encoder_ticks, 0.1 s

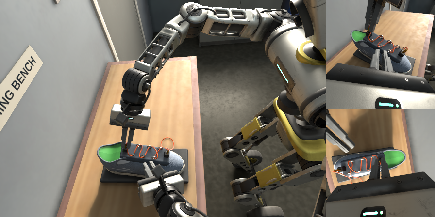R joints 105 3 -106 61 -72 52 -32, 585 94 182, 34 41 -84, 94 -10 33, 5. L joints 42 54 -37 99 -75 53 -63, 519 167 157, 40 -80 -44, -91 -29 -30, 9. Torso joints 373. Base. Camera 412 414 740, 7 -62 -78, -99 5 -13
3245,2077,837,2745,1223,2641,1687,5,2530,2667,1632,3180,1199,2646,1336,9,373,0,0,2048

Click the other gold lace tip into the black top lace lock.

3229,2062,830,2717,1222,2645,1677,0,2534,2662,1631,3171,1200,2651,1334,10,372,0,0,2048
